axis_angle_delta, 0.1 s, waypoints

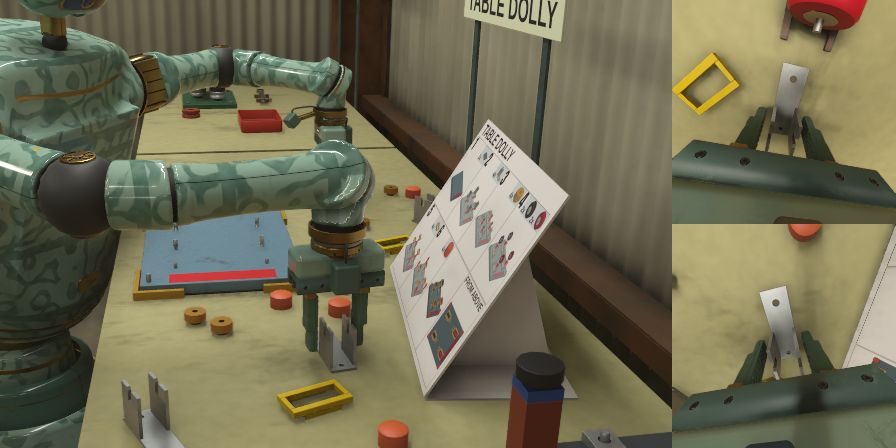R 663 -184 29, 0 -1 -100, 79 61 -1, 49. L 417 484 29, 0 0 -100, -50 87 0, 49. Base. Camera 954 -1043 495, -30 89 -33, 94 33 2

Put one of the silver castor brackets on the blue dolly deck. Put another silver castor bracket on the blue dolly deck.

right position: 0.0 0.0 -0.2; rotation: 0.81 -0.59 0.03 0.8
left position: 0.0 0.0 -0.2; rotation: 0.28 0.36 -0.89 0.3
base: 0.0 0.0 0.0
